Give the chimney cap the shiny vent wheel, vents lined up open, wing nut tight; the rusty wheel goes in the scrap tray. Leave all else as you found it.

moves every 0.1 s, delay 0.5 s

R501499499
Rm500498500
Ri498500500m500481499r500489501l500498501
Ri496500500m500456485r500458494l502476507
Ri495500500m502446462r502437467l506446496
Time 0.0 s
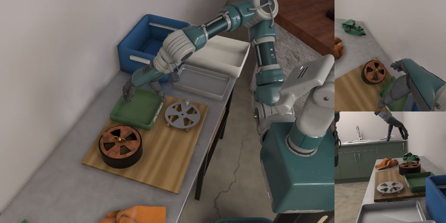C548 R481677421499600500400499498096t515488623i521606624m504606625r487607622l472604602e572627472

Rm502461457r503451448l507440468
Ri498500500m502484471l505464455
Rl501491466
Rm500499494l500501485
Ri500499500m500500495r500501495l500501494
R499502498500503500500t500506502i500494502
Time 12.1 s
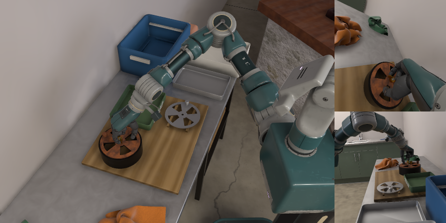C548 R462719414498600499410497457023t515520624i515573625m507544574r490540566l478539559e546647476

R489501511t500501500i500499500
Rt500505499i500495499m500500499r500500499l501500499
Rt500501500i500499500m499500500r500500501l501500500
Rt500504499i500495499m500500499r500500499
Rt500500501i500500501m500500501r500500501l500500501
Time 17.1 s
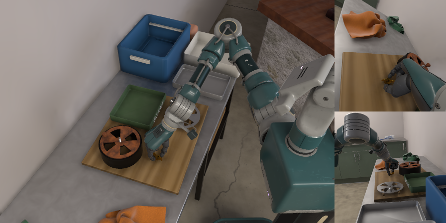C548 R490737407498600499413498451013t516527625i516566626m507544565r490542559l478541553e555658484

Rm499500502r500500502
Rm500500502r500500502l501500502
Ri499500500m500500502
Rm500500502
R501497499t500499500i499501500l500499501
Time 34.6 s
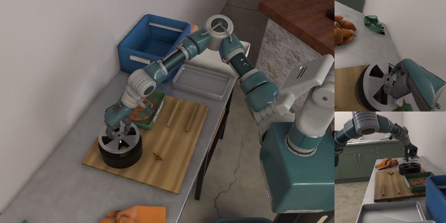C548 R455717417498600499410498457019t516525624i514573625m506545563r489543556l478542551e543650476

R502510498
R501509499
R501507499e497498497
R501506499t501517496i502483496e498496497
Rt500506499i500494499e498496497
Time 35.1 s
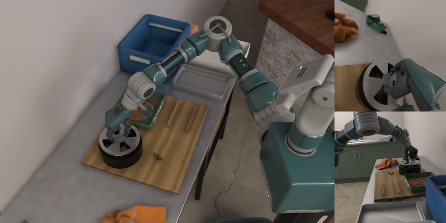C548 R455721417498600499411498455019t515525624i515573625m506545563r489543556l478542551e542652476

Rt500499500i500501500
R502500499t500499500i500501500
Rt500499500i500502500
Rt500498500i500502500
Rt500494500i500504500m500499502r500499501l500499501
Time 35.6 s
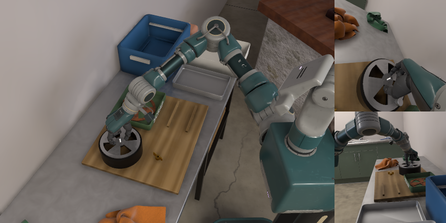C548 R455725417498600499411498455020t515525625i515573625m506545563r489543556l478542551e541651475

Rt500493500i500504500m500499505r500499502l500500503
Rt500496500i500502500m500498507r500498506l501498505
Ri500499500m500499507r500499504l501499503
Ri500497500m500500506l501498504
Rr501499503
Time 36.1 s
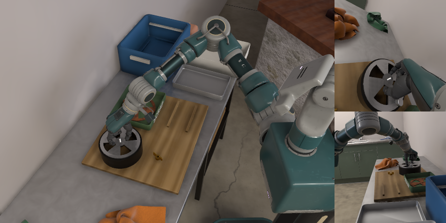C548 R456725417498600499411498455025t515521625i515577625m506545563r490542556l478541551e541651475

Rl501499503
Rm500500501r500499503
hold
Rr500500502
R501493499r500501501
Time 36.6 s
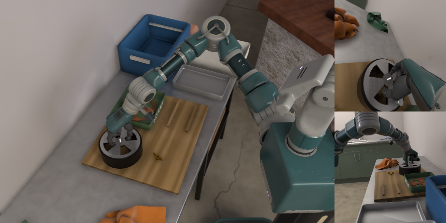C548 R456725417498600499411498455029t515517625i515577625m506543573r490540562l478539557e541651475

R501481499r500501501
R503470498t500505500i500495500
R508467496
R519474493t500505500i500495500
R534486490t500503499
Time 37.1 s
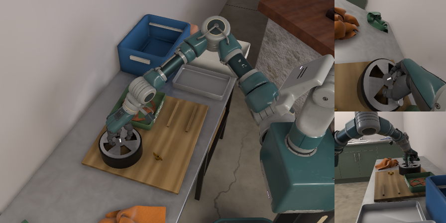C548 R456724417498600499411498455028t515517625i515577625m506543574r490539565l479539559e541651475

R546496487500499500500t501509498i501490498m500500499r500500499l500501499
R553501485t500502500i500497500m500501500r499500500l500501500e528511517
R553506484t501508499i501492498m500500499r500500499l500500499e525515516
R550512485t499497501i499504501m500500501r500500501l500500501e521518514
R540523487
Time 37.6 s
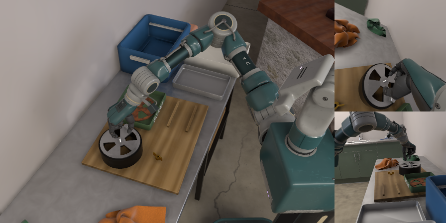C548 R462712415498600499410498455020t515522624i515571626m506543574r490540566l479539559e548647477

R527534491500499500500t499496501i499505501
R514538495
R506531498
R502519499
R501508498
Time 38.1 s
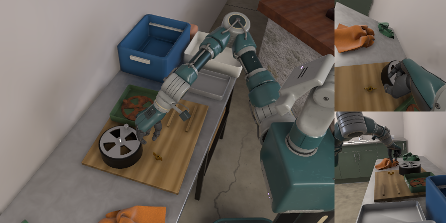C548 R486717408497600499411497455015t515526624i515568625m506543574r490540566l479539559e560654484

hold
hold
hold
R501506500500499500500
R501513500
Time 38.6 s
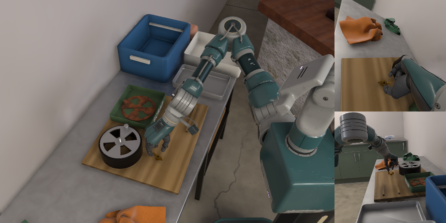C548 R490730407498600498411497454017t515525625i515569625m506543574r490540566l479539560e557658484

R501516499501499500500
R501514498501499500500t500501500i500499500
R501510499
R501506500i500499500
hold
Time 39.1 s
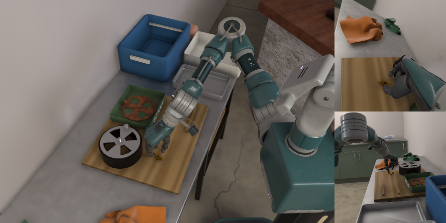C548 R490732407498600498412497453017t515525625i515569625m506543574r490540566l479539560e557658484

hold
hold
Rt500506500i500495500
hold
Rt500506500i500495500
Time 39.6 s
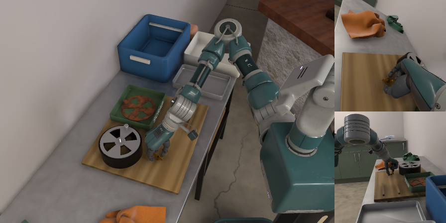C548 R490737407498600499412498452016t515525625i515568625m506543574r490540566l479539560e555659484

Rt500505500i500494500
Rt500505500i500494500
Rt500501500i500498500
Rt501506498i501494498m500500499r500500499l500500499
Rt501511496i502490496m500500497r500500497l500500497
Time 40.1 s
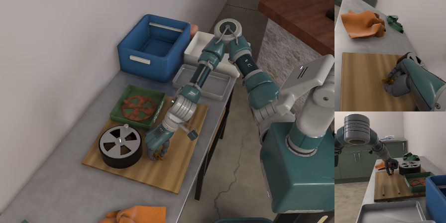C548 R490737407498600499412498452008t515531625i515564626m506543574r490540566l479539560e555659484

Rt501514495i502487495l501500497
Rm500500497r500500497
Ri502487496m500500497r500500497l501501498
Rm500500497r500500497l501500498
Rm500500497r500500497l500500498
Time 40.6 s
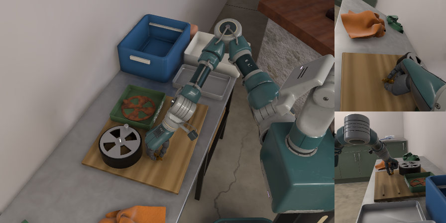C548 R490737407498600499412498452004t515533625i516560626m506544573r490540565l478539558e555659484

Rm500500497r500500497l500500498
hold
R501498499m500500497r500501498l500501498
R501487499
R501474499500499500500t502513496m500500497r500501498
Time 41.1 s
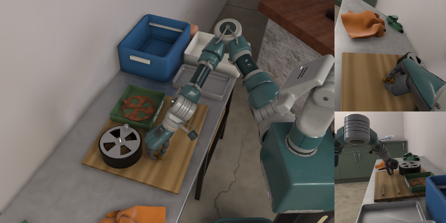C548 R490737407498600499412498452003t515534624i516560625m507544568r490540560l479540555e555659484

R499457499e516493504
R496448500500498500500m500501498r499501499l500501499e516491503
R485452503500498500500
R471465506500497500500
R457483509r500502499
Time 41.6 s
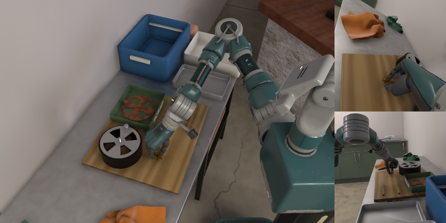C548 R490732407498600499412498452003t515534624i516560625m507544564r490541557l479541552e557657484

R448497511500497500500
R446505513
R449507512500498500500
R460505510500498501500
R472503506
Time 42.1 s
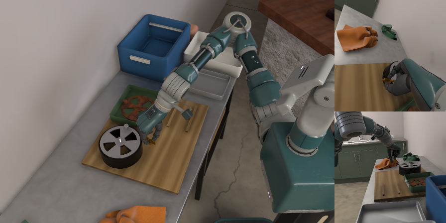C548 R479713410498600499414497449004t515534624i516560625m507545562r490542556l478542551e557650482

R487501503
hold
hold
hold
hold
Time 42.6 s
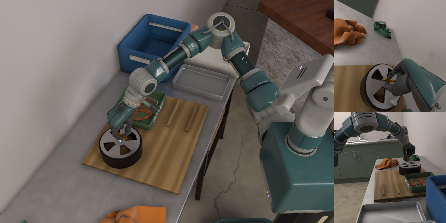C548 R456715416498600499416498446004t515534624i516560625m507545562r490543556l478542551e543649475

hold
R501501499
R502503500
R502505500
R501505499
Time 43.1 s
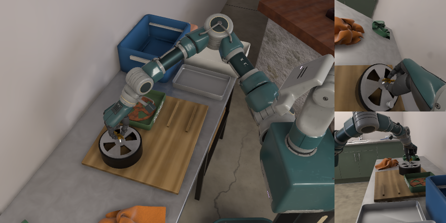C548 R455716416498600499416497446004t515534624i516560625m507545562r490543556l478542551e543649475

R501505499
R501505499
R502506499
R501505499
R501505499
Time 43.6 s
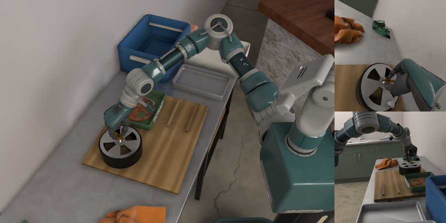C548 R455717416498600499416497446004t515534624i516560625m507545562r490543556l478542551e543649475

R501504499500500500500
hold
R501499499
hold
hold
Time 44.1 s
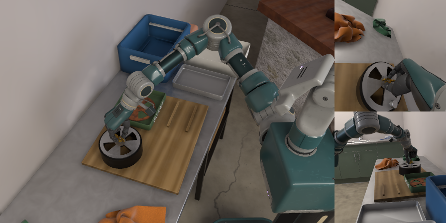C548 R455720416498600499416497446004t515534624i516560625m507545562r490543556l478542551e542650475

hold
hold
hold
Rt501510497i502490497
Rt500503499i500497499
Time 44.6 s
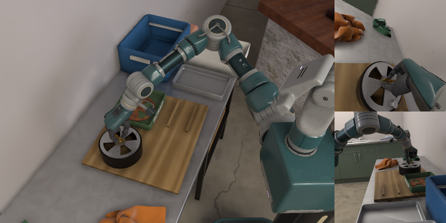C548 R455721416498600499416497446004t515534624i516560625m507545562r490543556l478542551e542650475

Rt500499500i500501500
Rt500499500i500501500
Rt500498500i500502500
Rt500498500i499502500
Rt500495500i499505500m500500502r500499501l500499501
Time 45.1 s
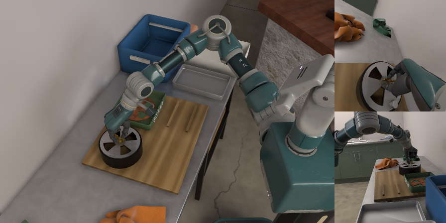C548 R455721416498600499416497446005t515533624i516561626m507545562r490543556l478542551e542650475

Rt500490500i500510500r500499502l500500503
Rt500491500m500499507r500498506l500499503
Rt500494500m500500506r500499504l501498506
Rm499500506r500499507
Rm499499505l500500503
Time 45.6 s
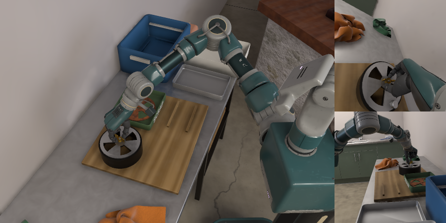C548 R455721416498600499416498446010t515530624i515565626m507545563r490543556l478541551e542650475

R502499500r500499503l500500502
R503497510m500500502r500500501
R505495521r500500501
R512495524
R521498517m500500501
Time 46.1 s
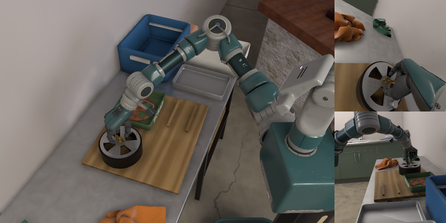C548 R455721416498600499416498446023t515521624i515573626m506544572r490540565l478539558e542650475

R526500504
R526500491i499495499
R517500479i500494499
R506500473i501494499
R492500474
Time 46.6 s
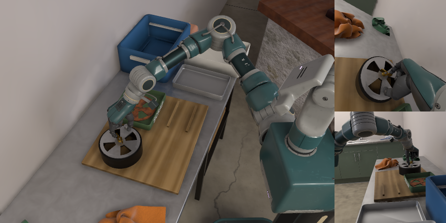C548 R459719424498600498416497446025t515521624i515577626m506544574r490540566l478539559e549654480

R482501480
R476501494
R477500508i500503501
R486499520i500504501
R498499526i499505501
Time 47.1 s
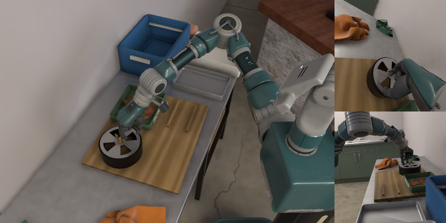C548 R465719417498600499416497446021t515520624i515569624m506543574r490540566l478539559e549651479

R511500524i499504501
R521500516i499501500
R527500501
R525499488i500496499
R515499477i500493499
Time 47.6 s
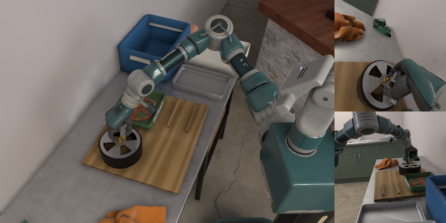C548 R456720420498600499416498446023t515521624i516574626m506543574r490540566l478539559e545652477

R504500472i501493500
R490500474
R480501482i501499500
R475500498i501502500
R478501511
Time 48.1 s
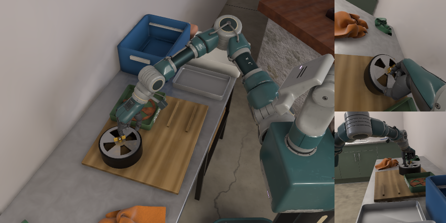C548 R466720421498600498416497446024t515520624i514575625m506543574r490540566l478539559e552653481

R489500522i499505501
R501499525i499505501
R514499522
R523499513i499500500
R527500498i499497499e519509512
